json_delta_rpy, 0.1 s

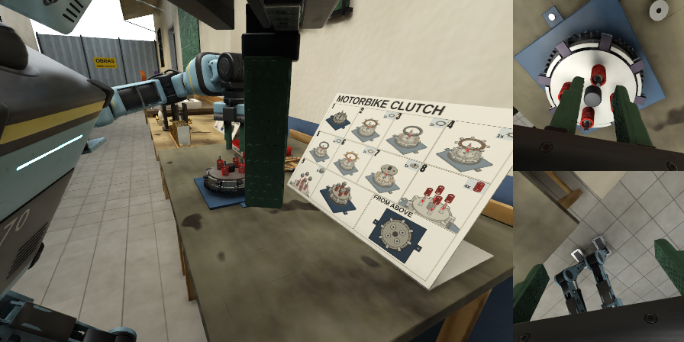R 398 -338 253, 0 0 -100, -35 -94 0, 110. L 478 273 119, -1 1 -100, 84 -54 -1, 31. Base. Camera 389 -398 307, 21 91 -36, 98 -22 1

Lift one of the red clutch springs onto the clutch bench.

{"left": {"position": {"x": -0.4, "y": -0.6, "z": -6.1}}}
